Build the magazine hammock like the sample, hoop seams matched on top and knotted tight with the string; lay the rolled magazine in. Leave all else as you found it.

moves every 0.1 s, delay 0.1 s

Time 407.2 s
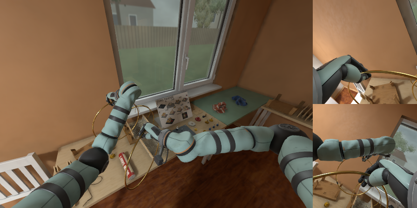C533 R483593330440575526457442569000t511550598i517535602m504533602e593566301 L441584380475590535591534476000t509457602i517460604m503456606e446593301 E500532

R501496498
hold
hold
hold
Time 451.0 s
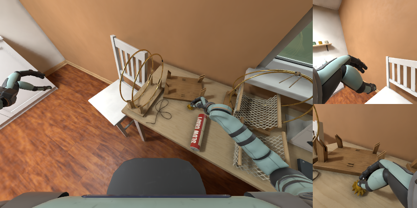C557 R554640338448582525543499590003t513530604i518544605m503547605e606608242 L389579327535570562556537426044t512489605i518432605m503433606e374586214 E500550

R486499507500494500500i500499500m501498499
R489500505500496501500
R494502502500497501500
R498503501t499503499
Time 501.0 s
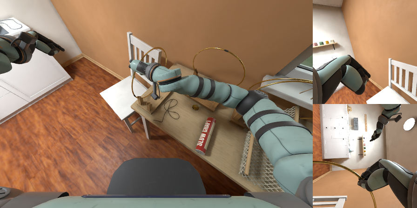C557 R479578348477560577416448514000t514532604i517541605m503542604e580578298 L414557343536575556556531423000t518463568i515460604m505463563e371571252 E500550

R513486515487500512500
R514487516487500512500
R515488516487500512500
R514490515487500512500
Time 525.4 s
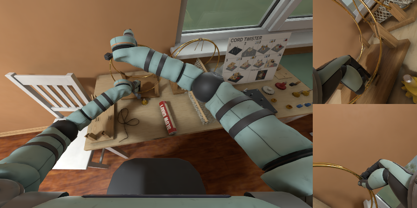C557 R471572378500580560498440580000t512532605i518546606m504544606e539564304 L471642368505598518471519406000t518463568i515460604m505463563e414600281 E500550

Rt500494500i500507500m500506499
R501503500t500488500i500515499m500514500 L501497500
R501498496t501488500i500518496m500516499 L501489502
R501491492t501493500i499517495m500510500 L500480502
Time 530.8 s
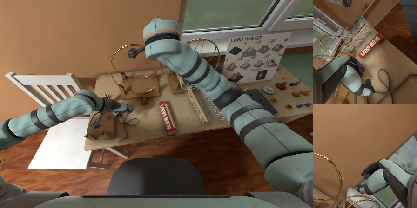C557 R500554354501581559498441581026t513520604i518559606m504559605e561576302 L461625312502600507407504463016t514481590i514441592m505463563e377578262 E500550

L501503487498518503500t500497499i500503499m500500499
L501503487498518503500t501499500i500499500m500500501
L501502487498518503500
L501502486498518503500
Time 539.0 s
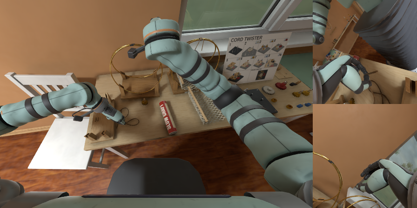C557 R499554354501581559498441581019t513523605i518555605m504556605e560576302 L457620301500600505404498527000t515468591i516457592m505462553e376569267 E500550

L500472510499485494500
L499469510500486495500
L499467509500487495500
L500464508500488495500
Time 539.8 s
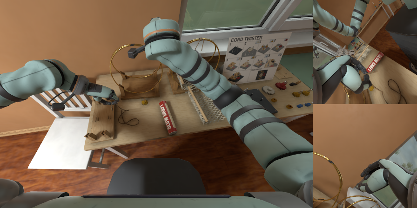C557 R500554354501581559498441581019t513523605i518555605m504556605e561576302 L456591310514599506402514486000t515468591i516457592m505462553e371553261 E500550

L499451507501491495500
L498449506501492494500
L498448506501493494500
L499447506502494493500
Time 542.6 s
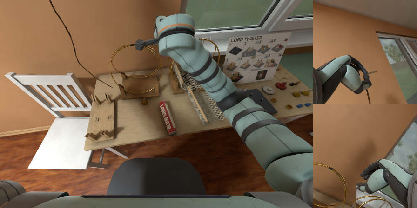C557 R500553355478581555507445583019t513523605i518555605m504556605e565579301 L432457344572538558506580440000t515468591i516457592m505462553e380518267 E500550

R504497501497496517500e512508495 L479495537501490489500e508500513
R504497501497496517500 L482497539501491490500
R504496501497495517500 L486498539502491491500
R505497502498495517500 L491500540502491493500
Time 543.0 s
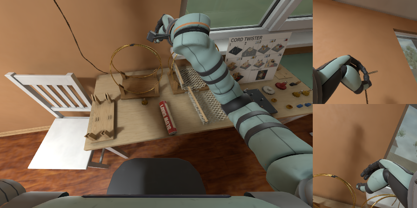C557 R501552356457575550513450586019t513523605i518555605m504556605e570582298 L423455358569527567525578442000t515468591i516457592m505462553e383518273 E500550

R505497502498496517500 L496500540501492495500
R504497502497496516500 L503501540501492496500
R504497502497495516500 L508502539502493497500
R504497501497495517500 L512502536502494498500
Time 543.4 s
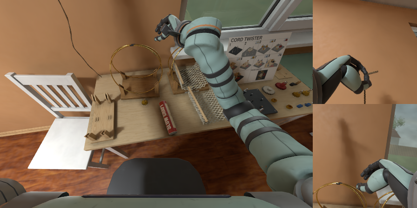C557 R501551357434562542519459589019t513523605i518555605m504556605e573587295 L419455379562519576540575448000t515468591i516457592m505462553e392517283 E500550

R503498501497496517500 L516504533501494499500
R503498501498496517500 L521504529501495500500
R503497501498496517500 L524504525501496501500
R503497502497495517500 L527504520
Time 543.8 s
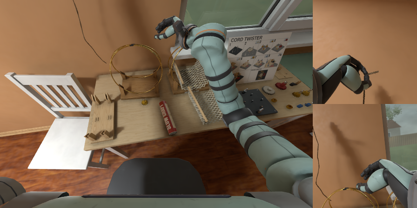C557 R502550358417544535522469592019t513523605i518555605m504556605e574593291 L425457394557516581546575453000t515468591i516457592m505462553e405515292 E500550

R503498502497495517500 L529504516500498501500
R502498501497496517500 L531504511500498502500
R500498502498496516500 L534504506500499503500
R493498509498496515500 L535504502
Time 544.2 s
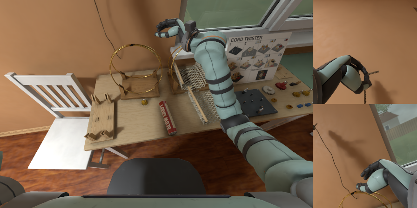C557 R502549359406522527523479595019t513523605i518555605m504556605e573598287 L437459402554517582545576454000t515468591i516457592m505462553e417513297 E500550

R484498517498496514500 L534504499500501502500
R475498524499498509500 L531504496499502501500
R470499527 L528504494499503500500e504502502
R472499523e485481516 L525503493499503500500
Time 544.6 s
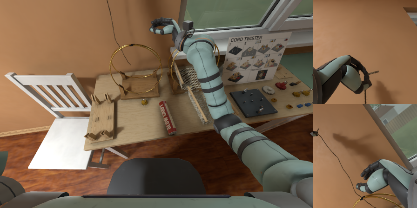C557 R496548366402504522521486597019t513523605i518555605m504556605e565598288 L451461403555519581543577453000t515468591i516457592m505462553e422515299 E500550

R480498516e496481515 L522502492499503500500
R491498508e499488509 L521502491499504499500
R498498501500500500500 L518501492499504499500
L511500494
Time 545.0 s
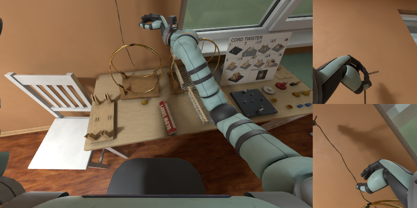C557 R487548374402504522521486597019t513523605i518555605m504556605e562591293 L461463401559520578541576450000t515468591i516457592m505462553e422516300 E500550

hold
hold
L500499498
hold
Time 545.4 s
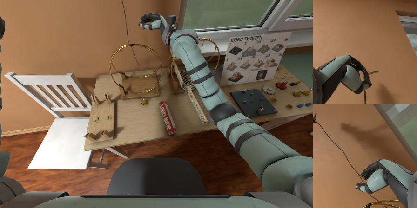C557 R487548374402504522521486597019t513523605i518555605m504556605e562591293 L464463400560520577540576449000t515468591i516457592m505462553e422516300 E500550

hold
L501499497
L501499496
hold
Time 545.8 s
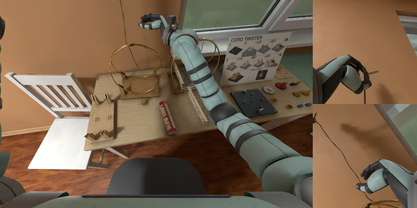C557 R487548374402504522521486597019t513523605i518555605m504556605e562591293 L464463400560520577540576449000t515468591i516457592m505462553e422516300 E500550

hold
L501499498
hold
hold
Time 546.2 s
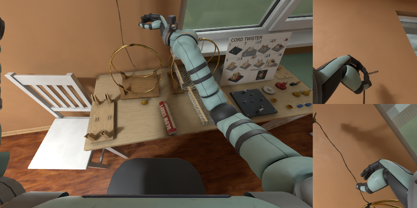C557 R487548374402504522521486597019t513523605i518555605m504556605e562591293 L464463400560520577540576449000t515468591i516457592m505462553e422516300 E500550

L505500496500501500500
L510500495500502499500
L511500494500502499500
L510500495
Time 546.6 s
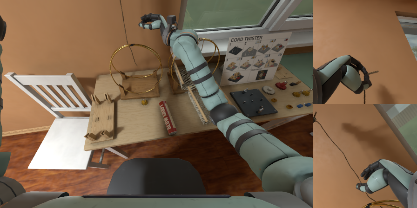C557 R487548374402504522521486597019t513523605i518555605m504556605e562591293 L466464399561520576540576448000t515468591i516457592m505462553e422517300 E500550

L508500496500501500500
L506499496500502500500
hold
L501499497
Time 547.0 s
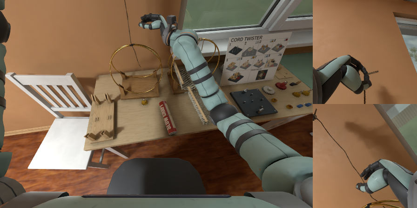C557 R487548374402504522521486597019t513523605i518555605m504556605e562591293 L469464398563520575539575447000t515468591i516457592m505462553e423517301 E500550

hold
hold
hold
hold
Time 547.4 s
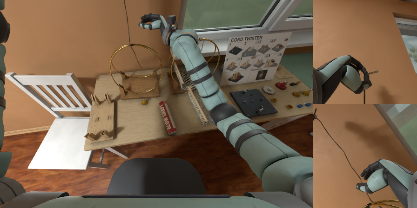C557 R487548374402504522521486597019t513523605i518555605m504556605e562591293 L469464398564520575539575447000t515468591i516457592m505462553e423518301 E500550

hold
hold
hold
hold
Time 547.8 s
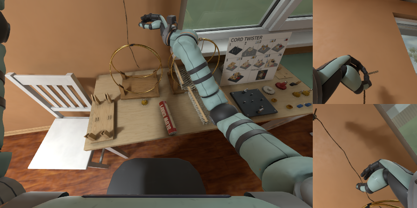C557 R487548374402504522521486597019t513523605i518555605m504556605e562591293 L469464398564520575539575447000t515468591i516457592m505462553e423518301 E500550

hold
hold
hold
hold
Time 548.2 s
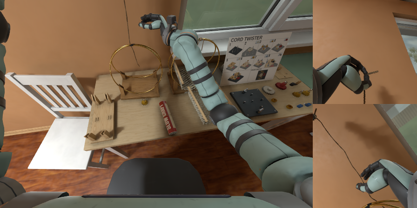C557 R487548374402504522521486597019t513523605i518555605m504556605e562591293 L469464398564520575539575447000t515468591i516457592m505462553e423518301 E500550

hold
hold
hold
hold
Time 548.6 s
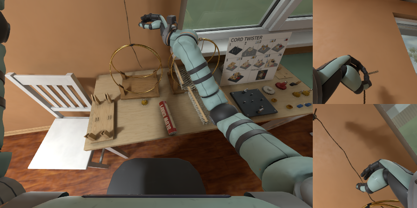C557 R487548374402504522521486597019t513523605i518555605m504556605e562591293 L469464398564520575539575447000t515468591i516457592m505462553e423518301 E500550

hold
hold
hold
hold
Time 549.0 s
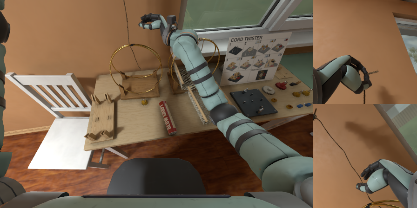C557 R487548374402504522521486597019t513523605i518555605m504556605e562591293 L469464398564520575539575447000t515468591i516457592m505462553e423518301 E500550

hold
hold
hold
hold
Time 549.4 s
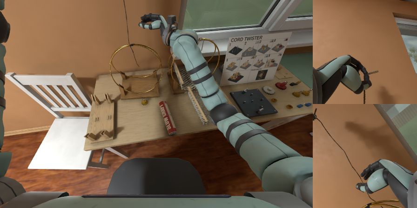C557 R487548374402504522521486597019t513523605i518555605m504556605e562591293 L469464398564520575539575447000t515468591i516457592m505462553e423518301 E500550

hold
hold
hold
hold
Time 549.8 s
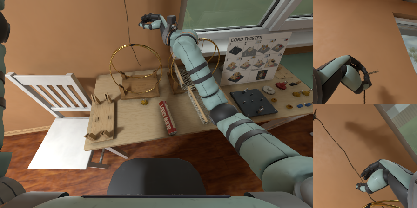C557 R487548374402504522521486597019t513523605i518555605m504556605e562591293 L469464398564520575539575447000t515468591i516457592m505462553e423518301 E500550

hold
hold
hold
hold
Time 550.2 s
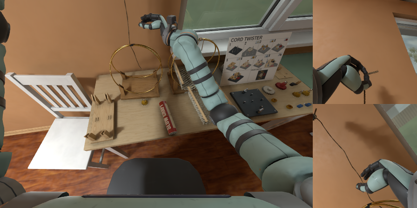C557 R487548374402504522521486597019t513523605i518555605m504556605e562591293 L469464398564520575539575447000t515468591i516457592m505462553e423518301 E500550

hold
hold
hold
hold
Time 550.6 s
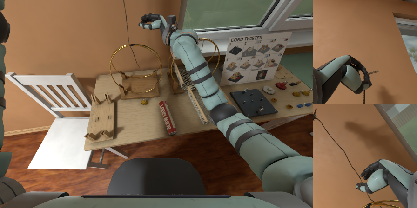C557 R487548374402504522521486597019t513523605i518555605m504556605e562591293 L469464398564520575539575447000t515468591i516457592m505462553e423518301 E500550

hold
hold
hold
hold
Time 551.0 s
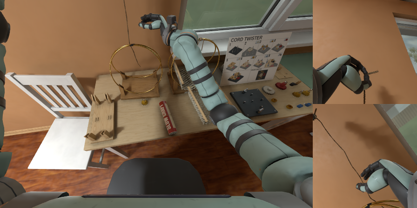C557 R487548374402504522521486597019t513523605i518555605m504556605e562591293 L469464398564520575539575447000t515468591i516457592m505462553e423518301 E500550

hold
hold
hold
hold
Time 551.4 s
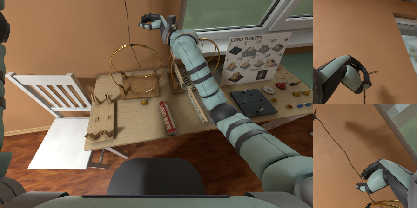C557 R487548374402504522521486597019t513523605i518555605m504556605e562591293 L469464398564520575539575447000t515468591i516457592m505462553e423518301 E500550

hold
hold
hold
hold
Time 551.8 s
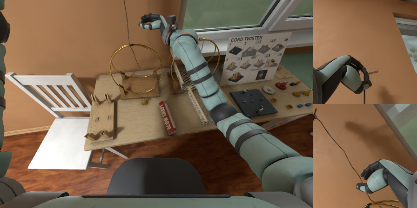C557 R487548374402504522521486597019t513523605i518555605m504556605e562591293 L469464398564520575539575447000t515468591i516457592m505462553e423518301 E500550

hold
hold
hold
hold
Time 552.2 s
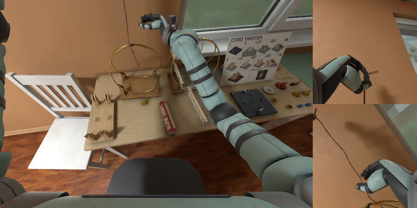C557 R487548374402504522521486597019t513523605i518555605m504556605e562591293 L469464398564520575539575447000t515468591i516457592m505462553e423518301 E500550

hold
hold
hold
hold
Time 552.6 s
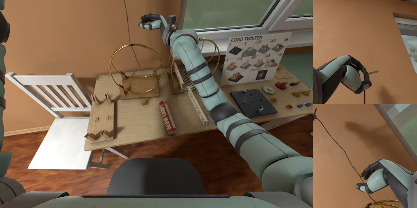C557 R487548374402504522521486597019t513523605i518555605m504556605e562591293 L469464398564520575539575447000t515468591i516457592m505462553e423518301 E500550

L501499497
L501500495
L501501494
L501502493500499500500
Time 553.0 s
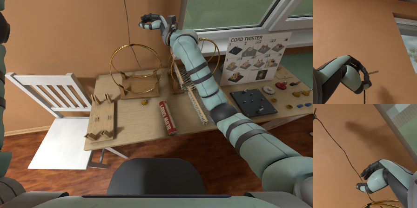C557 R487548374402504522521486597019t513523605i518555605m504556605e562591293 L469464397564520575539575447000t515468591i516457592m505462553e422518301 E500550

L501503491
L501503490
L501504489500500499500
L502504488
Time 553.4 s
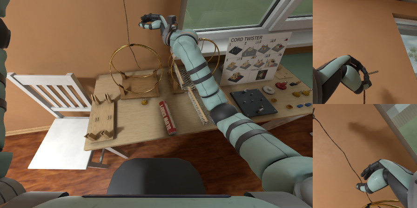C557 R487548374402504522521486597019t513523605i518555605m504556605e562591293 L469466395563520575540575447000t515468591i516457592m505462553e419521301 E500550

L502505487500499500500
L502505485500499500500
L502506485
L502506485500500499500
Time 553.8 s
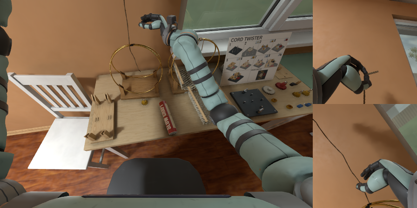C557 R487548374402504522521486597019t513523605i518555605m504556605e562591293 L470468390562519576541575448000t515468591i516457592m505462553e415525301 E500550

L502506485500499499500
L502506485
L503505486
L502504488
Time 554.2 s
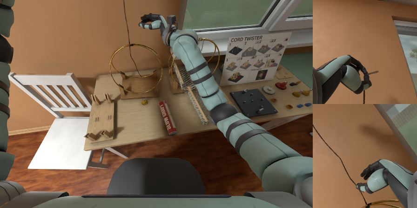C557 R487548374402504522521486597019t513523605i518555605m504556605e562591293 L470472384561518577542574448000t515468591i516457592m505462553e411530300 E500550

L502504489500499500500
L502503490
L502502492
L501501494
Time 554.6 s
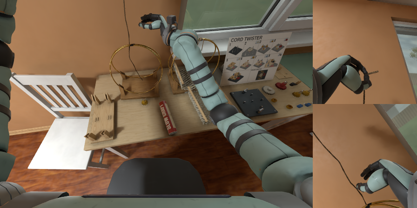C557 R487548374402504522521486597019t513523605i518555605m504556605e562591293 L471474379561518577543574449000t515468591i516457592m505462553e409533300 E500550

L501500495e498501499
L501500496e498500499
Le500501500
hold
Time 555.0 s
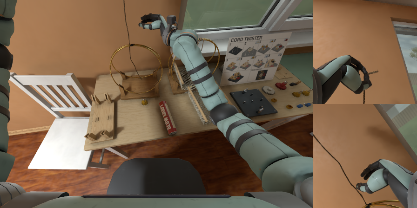C557 R487548374402504522521486597019t513523605i518555605m504556605e562591293 L471475378561518577543574449000t515468591i516457592m505462553e408533299 E500550

L501498498
hold
hold
hold
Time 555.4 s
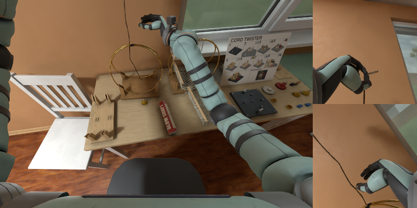C557 R487548375402504522521486597019t513523605i518555605m504556605e562591293 L471476378561518577543574449000t515468591i516457592m505462553e408533300 E500550

hold
hold
hold
hold
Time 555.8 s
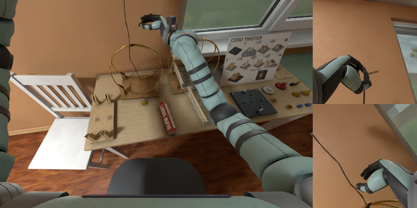C557 R487548375402504522521486597019t513523605i518555605m504556605e562591293 L471476378561518577543574449000t515468591i516457592m505462553e408533300 E500550

hold
hold
hold
R492498502e497493505
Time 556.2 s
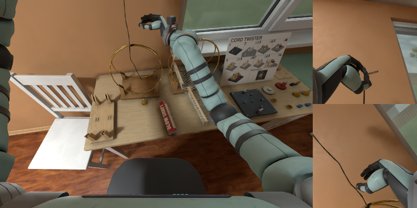C557 R487548375402504522521486597019t513523605i518555605m504556605e562591293 L471476378561518577543574449000t515468591i516457592m505462553e408533300 E500550

R482497506e493487509
R476497508e489484511 L500498499
R475497509e488482511
R479497507e487485508
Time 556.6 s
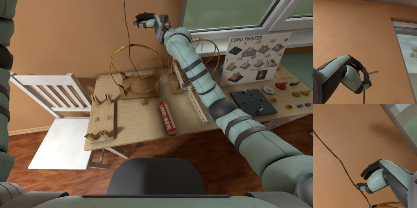C557 R480548377402504521521486597019t513523605i518555605m504556605e559587296 L471476378561518577543574449000t515468591i516457592m505462553e408533300 E500550

R483497504
R485499502
R487499502
R493499500
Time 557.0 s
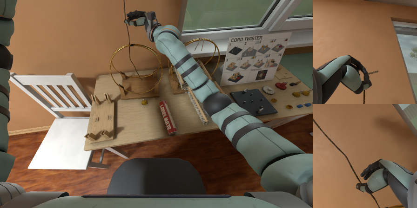C557 R471547380402504521521486597019t513523605i518555605m504556605e553582298 L471476378561518577543574449000t515468591i516457592m505462553e408533300 E500550

R498498499
hold
Rt500504500i500498500m500497500
Rt500506500i500496500m500495500
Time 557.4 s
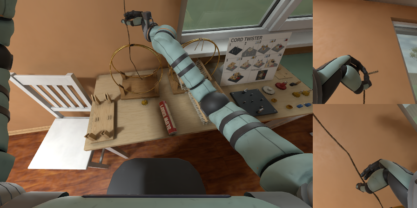C557 R469548381402504522521486597019t513523605i518555605m504556605e551582299 L471476378561518577543574448000t515468591i516457592m505462553e408533299 E500550

Rt500506500i500496500
Rt500506500i500496500m500495500
Rt500506500i500495500m500495500
Rt500506500m500495500
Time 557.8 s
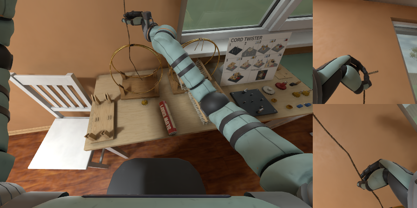C557 R469548381402504522521486597008t513530605i518551605m504550605e551582299 L471476378561518577543574449000t515468591i516457592m505462553e408533300 E500550

Rt500506500i500495500m500495500
Ri500495500m500495500
Rt500503500i500495500m500495500
Rt500506499i500494499m500495499
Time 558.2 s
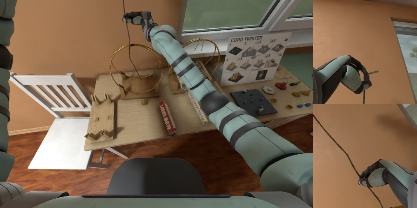C557 R469548381402504522521486597000t513535605i518546606m504545606e551582299 L471476378561518577543574449000t515468591i516457592m505462553e408533300 E500550

Ri500494499m500494500
Ri500494498
Rt500507498m500497499
Rt500513496i499492497m500496497
